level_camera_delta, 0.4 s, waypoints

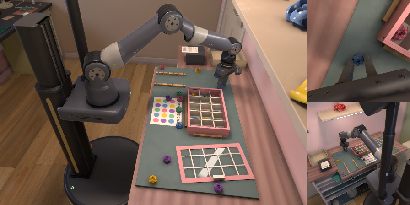R 361 699 938, -1 100 0, -78 -1 -63, 28. Base. Camera 734, 0 66 75, 100 0 0

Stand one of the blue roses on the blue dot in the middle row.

R498456498501500500497 B500500500
